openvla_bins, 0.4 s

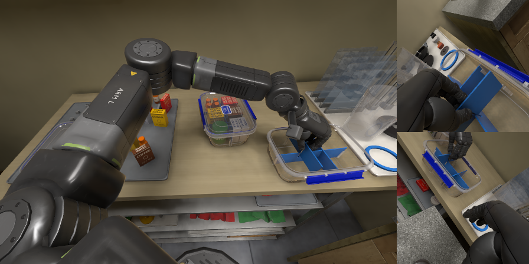R 581 158 249, 4 68 73, -44 -64 62, 96, tips 15 -12 123, 21 106 124, 4 106 125, -13 107 122, -28 104 102. L 319 45 492, 15 64 76, -97 -4 23, 0, tips 16 -43 124, 22 -58 127, 5 -53 125, -12 -53 121, -27 -49 109. Base. Head 34 43. Camera 1337, -5 -68 -73

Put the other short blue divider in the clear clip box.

128 128 128 128 128 128 255 128 128 128 128 128 128 128 128 128 128 128 128 128 128 128 127 128 129 128 133 123 0 128 128 128 128 128 128 128 128 128 128 128 128 128 128 128 128 128 128 128 128
